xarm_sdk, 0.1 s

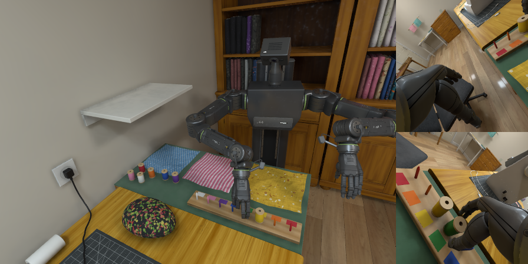R 628 -96 55, 0 0 -100, 99 13 0, 54, tips 12 6 105, 20 72 106, 6 72 106, -8 34 56, -18 33 50. L 522 224 124, 0 0 -100, -100 0 0, 81, tips 13 10 103, 18 -89 104, 3 -90 105, -11 -90 102, -24 -88 86. Base. Camera 1212 -49 673, -85 -29 -45, -28 96 -9
right.set_servo_cartesian([628.4, -95.8, 54.6, -179.9, 0.2, 97.3])
right.set_gripper_position(571)
right.move_thumb(12.2, 5.7, 104.8)
right.move_index(20.4, 72.4, 105.9)
right.move_middle(5.8, 72.5, 105.6)
right.move_ring(-8.2, 33.7, 55.5)
right.move_little(-17.7, 32.8, 49.7)
left.set_servo_cartesian([522.3, 224.1, 123.8, 179.9, 0.0, -90.0])
left.set_gripper_position(850)
left.move_thumb(12.7, 10.4, 103.3)
left.move_index(17.7, -89.1, 104.2)
left.move_middle(3.4, -89.6, 105.2)
left.move_ring(-10.5, -90.1, 102.1)
left.move_little(-23.6, -87.9, 85.7)
base.move(0.0, 0.0, 0.0)

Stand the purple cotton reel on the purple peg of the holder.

right.set_servo_cartesian([628.1, -95.8, 61.3, -179.9, 0.2, 97.3])
right.set_gripper_position(577)
right.move_thumb(12.3, 5.8, 104.9)
right.move_index(20.3, 72.6, 105.9)
right.move_middle(5.8, 72.7, 105.6)
right.move_little(-17.5, 32.8, 49.8)
left.set_servo_cartesian([522.4, 224.1, 123.8, 179.9, 0.0, -90.0])
base.move(0.0, 0.1, 0.0)
